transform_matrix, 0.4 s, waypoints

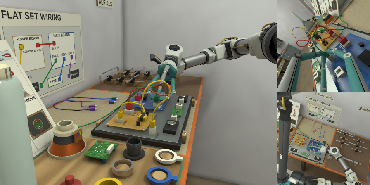R 498 -41 808, -2 92 -39, 21 -38 -90, 7, tips 0 -8 200, 14 4 204, -7 3 200. Base. Camera 315 671 1042, 32 -90 -29, -94 -34 1
matrix: 0.977 0.213 -0.015 0.498 0.097 -0.382 0.919 -0.041 0.190 -0.899 -0.394 0.808; gripper: 0.007; thumb: 0.000 -0.008 0.200; index: 0.014 0.004 0.204; middle: -0.007 0.003 0.200
base: 0.000 0.000 0.000

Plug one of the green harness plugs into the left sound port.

matrix: 0.978 0.209 -0.015 0.500 0.096 -0.384 0.919 -0.046 0.186 -0.900 -0.395 0.804; gripper: 0.000; thumb: 0.000 0.001 0.197; index: 0.000 -0.004 0.199; middle: 0.003 0.006 0.197
